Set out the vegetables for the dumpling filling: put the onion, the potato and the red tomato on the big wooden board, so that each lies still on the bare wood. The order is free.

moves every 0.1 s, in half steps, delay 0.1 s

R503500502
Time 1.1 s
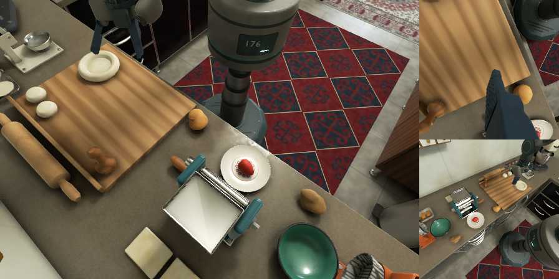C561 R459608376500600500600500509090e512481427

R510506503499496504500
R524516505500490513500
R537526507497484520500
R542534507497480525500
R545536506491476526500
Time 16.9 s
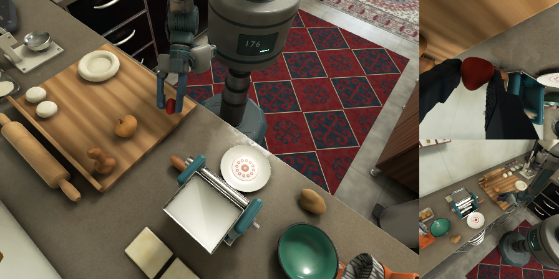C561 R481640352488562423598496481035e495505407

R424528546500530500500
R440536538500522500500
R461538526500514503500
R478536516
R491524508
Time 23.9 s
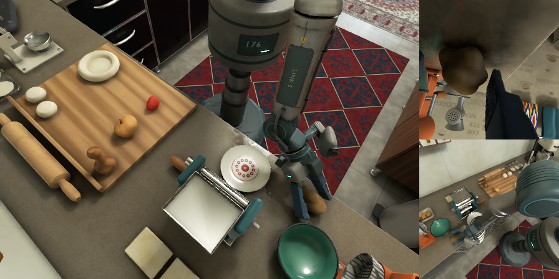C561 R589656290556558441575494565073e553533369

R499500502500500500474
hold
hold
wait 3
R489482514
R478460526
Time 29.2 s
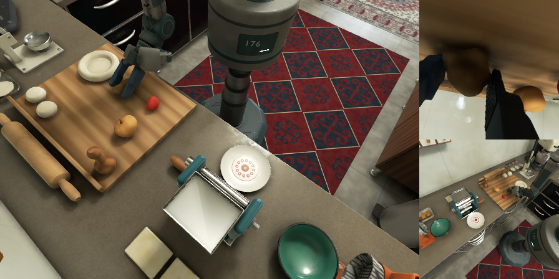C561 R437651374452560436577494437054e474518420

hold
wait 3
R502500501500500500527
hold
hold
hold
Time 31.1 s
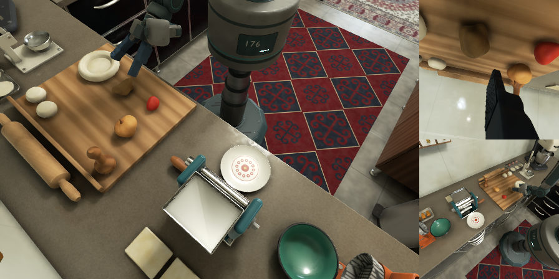C561 R446633384452560436577493436081e484500430

R523432532
R517448525
R509472514
hold
hold
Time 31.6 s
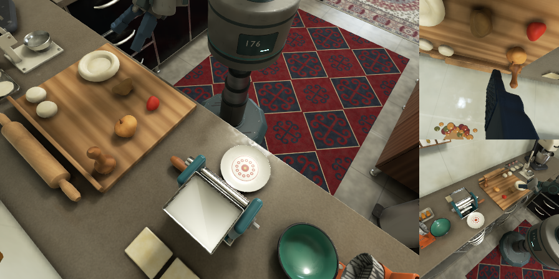C561 R452617391452561436577493436090e497485440

hold
hold
hold
hold
hold
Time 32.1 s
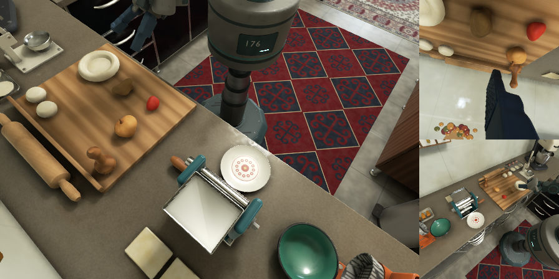C561 R451617391453561436577493436090e497485440

hold
hold
hold
hold
hold
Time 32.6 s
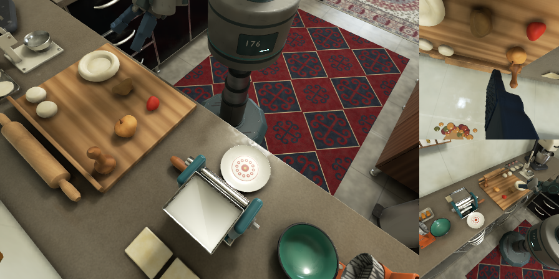C561 R451617391453561436577493436090e497485440

done
